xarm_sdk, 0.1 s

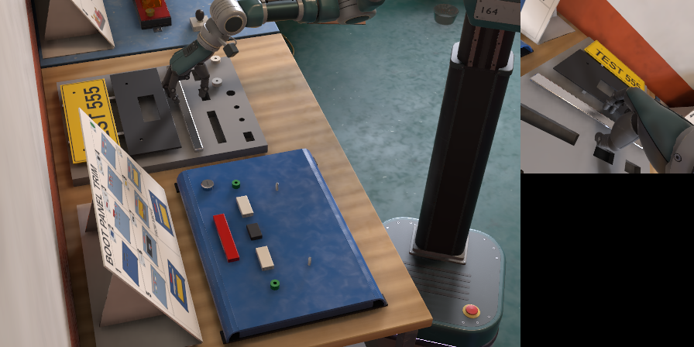R 144 -671 64, 1 0 -100, 51 -86 0, 47, tips 15 15 124, 24 78 126, 6 78 125, -10 40 66, -22 39 60. Base. Camera 1623 -112 1271, -71 -18 -68, -26 97 1
arm.set_servo_cartesian([144.0, -670.6, 64.2, 179.8, -0.4, 30.4])
arm.set_gripper_position(420)
arm.move_thumb(15.3, 15.4, 124.4)
arm.move_index(23.8, 77.7, 125.7)
arm.move_middle(6.0, 77.9, 125.3)
arm.move_ring(-9.7, 40.5, 65.7)
arm.move_little(-21.6, 39.3, 59.6)
base.move(0.0, 0.0, 0.0)

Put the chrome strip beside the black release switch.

arm.set_servo_cartesian([142.7, -672.5, 53.1, 180.3, -0.3, 30.9])
arm.set_gripper_position(421)
arm.move_thumb(15.4, 15.3, 124.3)
arm.move_index(23.8, 77.9, 125.7)
arm.move_middle(6.0, 78.1, 125.3)
arm.move_ring(-10.5, 40.5, 65.8)
arm.move_little(-21.4, 39.3, 58.9)
base.move(-0.1, 0.1, 0.0)
